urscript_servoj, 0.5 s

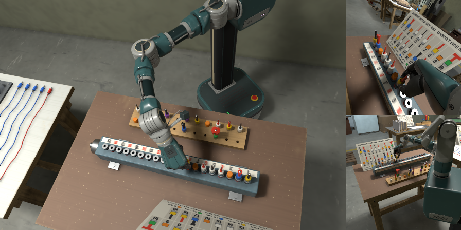R joints 87 89 -80 72 105 -62 -6, 493 -584 926, 4 23 -97, 98 -18 0, 5, tips 14 33 124, 17 61 125, 7 45 63, -10 42 56, -22 42 51. Torso joints 575. Base. Camera 809 -673 1874, -47 13 -87, 49 86 -13
servoj([1.5119, 1.5577, -1.3887, 1.2510, 1.8267, -1.0738, -0.1102])
rq_move(242)
set_thumb([0.014, 0.033, 0.124])
set_index([0.017, 0.061, 0.125])
set_middle([0.007, 0.045, 0.063])
set_ring([-0.010, 0.042, 0.056])
set_little([-0.022, 0.042, 0.051])
set_torso([0.575])
set_base([0.000, 0.000, 0.0000])

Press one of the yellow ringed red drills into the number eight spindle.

servoj([1.5069, 1.5581, -1.3813, 1.2546, 1.8199, -1.0780, -0.1050])
rq_move(255)
set_thumb([0.018, 0.060, 0.113])
set_index([0.020, 0.037, 0.114])
set_middle([0.007, 0.045, 0.062])
set_ring([-0.010, 0.043, 0.056])
set_little([-0.022, 0.042, 0.050])
set_base([0.000, 0.000, 0.0002])
